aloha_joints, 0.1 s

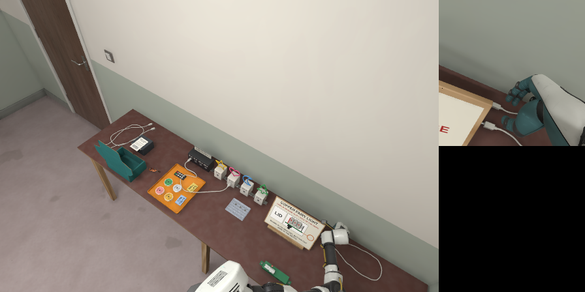R joints -2 62 71 41 -45 46, 395 -714 112, 10 3 -99, 64 -77 4, 27, tips 15 26 124, 24 67 126, 6 68 125, -10 40 66, -22 39 60. Torso joints 412. Base. Camera -180 78 1617, 65 -10 -76, -10 -99 4
[-0.030, 1.087, 1.231, 0.710, -0.778, 0.810, 0.28, 0.015, 0.026, 0.124, 0.024, 0.067, 0.126, 0.006, 0.068, 0.125, -0.010, 0.040, 0.066, -0.022, 0.039, 0.060, 0.412, 0.000, 0.000, 0.000]

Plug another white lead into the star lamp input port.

[-0.188, 1.150, 1.242, 0.847, -0.582, 0.625, 0.28, 0.015, 0.025, 0.124, 0.024, 0.067, 0.125, 0.006, 0.068, 0.125, -0.010, 0.040, 0.066, -0.021, 0.039, 0.059, 0.412, 0.000, 0.000, 0.000]
